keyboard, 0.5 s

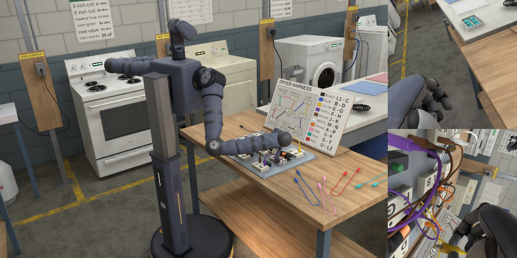R 397 749 1564, 64 45 62, -69 0 72, 0, tips 13 35 107, 18 54 110, 7 46 62, -11 44 56, -22 42 51. L -184 594 2271, 17 94 -29, -86 0 -52, 13, tips 17 -27 106, 18 -67 108, 6 -44 74, -10 -40 66, -21 -39 60. Base. Camera 865, -3 38 92, 100 8 0

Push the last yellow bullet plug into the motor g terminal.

R> r3 x1 L> x1
